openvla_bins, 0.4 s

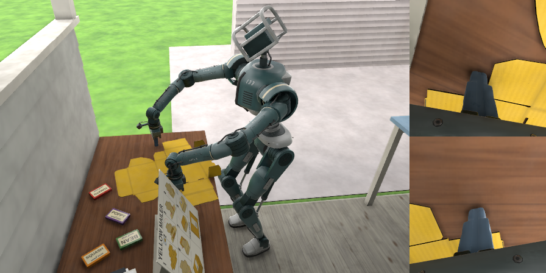R -286 44 1809, 0 82 57, -34 -54 77, 0. L -129 285 1452, 4 85 53, -33 -49 81, 0. Base. Camera 1839, 0 -83 -56

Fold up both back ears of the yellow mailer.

130 136 125 128 128 128 0 123 125 142 128 128 128 1 128 128 128
